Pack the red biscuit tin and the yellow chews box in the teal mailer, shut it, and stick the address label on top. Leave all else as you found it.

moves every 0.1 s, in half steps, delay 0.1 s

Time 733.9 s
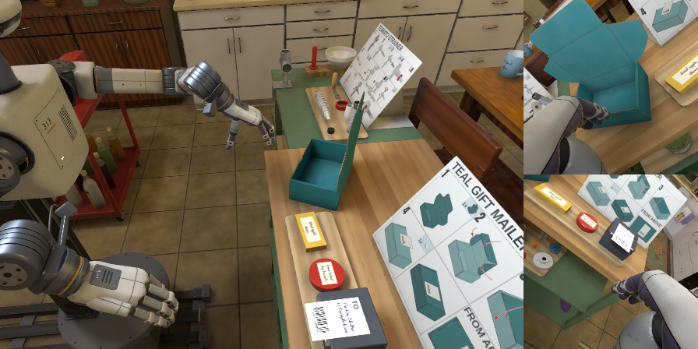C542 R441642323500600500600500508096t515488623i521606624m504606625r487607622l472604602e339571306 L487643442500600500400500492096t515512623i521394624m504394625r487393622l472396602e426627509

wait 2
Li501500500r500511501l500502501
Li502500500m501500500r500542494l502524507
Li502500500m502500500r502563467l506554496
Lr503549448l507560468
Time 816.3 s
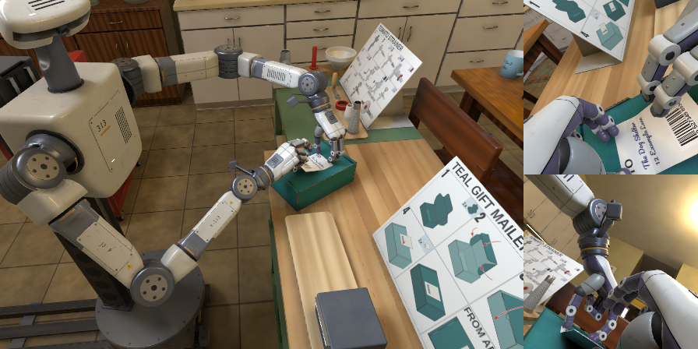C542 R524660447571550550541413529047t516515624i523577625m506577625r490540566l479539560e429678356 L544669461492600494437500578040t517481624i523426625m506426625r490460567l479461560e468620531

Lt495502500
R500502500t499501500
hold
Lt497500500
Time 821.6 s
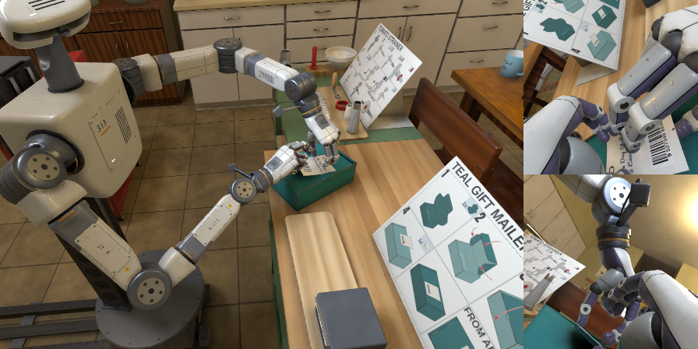C542 R524661446571550550541413529045t515517624i523577625m506577625r490540566l479539560e427679355 L540665452506600505439500579040t515480624i523426625m506425625r490460567l479461560e468615531

hold
hold
hold
R500500503500492500500 L497502503
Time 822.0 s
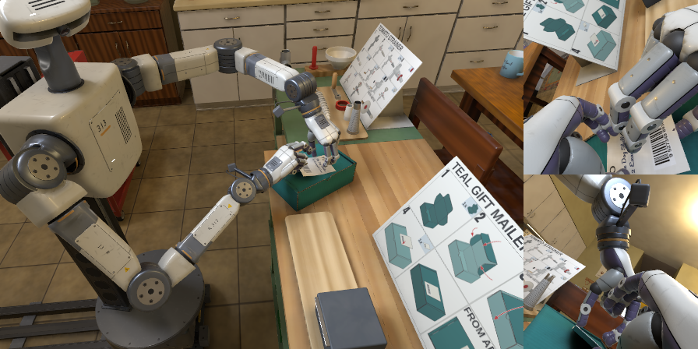C542 R524661446571550550541413529046t515516625i523577625m506577625r490540566l479539560e427679354 L540665452506600505439500579040t515480624i523426625m506425625r490460567l479461560e468615531

R500500503500484500500 L497502507
R500500500500478500500t500501500 L497504510
R499500502500476500500 L497504510
R499500502500478500500t501501500 L497506510
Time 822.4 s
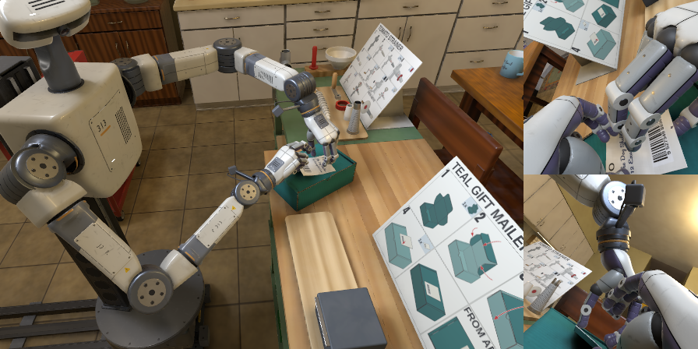C542 R524661446566550556538413533046t515516625i523577625m506577625r490540566l479539560e430675350 L539665454506600505439500579040t515480624i523426625m506425625r490460567l479461560e468615532

R499500502502480501500 L498504509
L498502506
hold
hold
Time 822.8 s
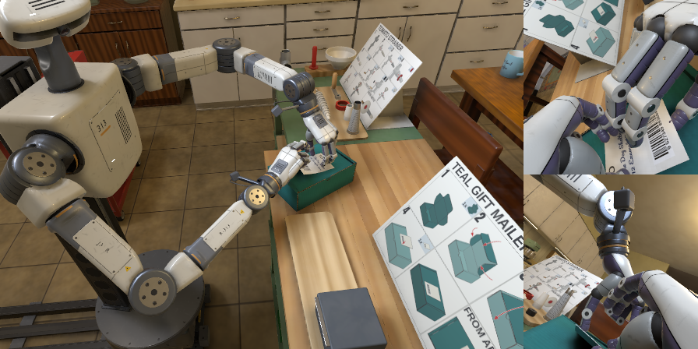C542 R523661447558550564534413537046t515516625i523577625m506577625r490540566l479539560e435668345 L539666455506600505439500579040t515480624i523426625m506425625r490460567l479461560e467616533

hold
L499504494
Rt500500499 L500510490
L500516490e501500496
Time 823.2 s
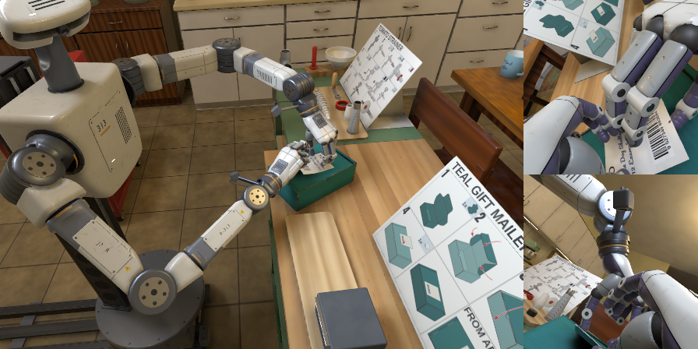C542 R523661447558550564534413537046t515516625i523577625m506577625r490540566l479539560e435668345 L538666455506600505439500579040t515480624i523426625m506425625r490460567l479461560e467616533

Re501496498 L501518496e501500498
Rt499500500 L498516499
L499516502
L500516500
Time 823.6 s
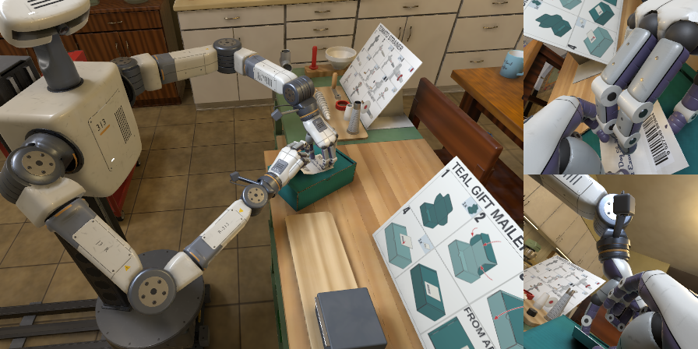C542 R523662447558550564534413537046t515516624i523577625m506577625r490540566l479539560e435668345 L538669454506600505439500579040t515480624i523426625m506425625r490460567l479461560e467616532

hold
hold
hold
R497500497
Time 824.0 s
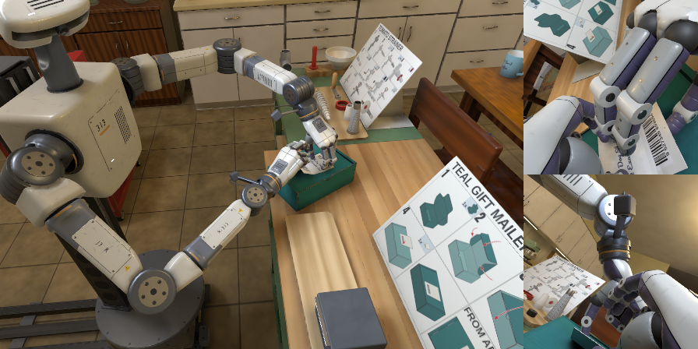C542 R523661447558550564533413537046t515516624i523577625m506577625r490540566l479539560e435668345 L538669453506600505439499579040t514481624i523426625m506425625r490460567l479461560e468616532

R492500494t500500501 Lt502501501
R489502491
R488500490
R491502492
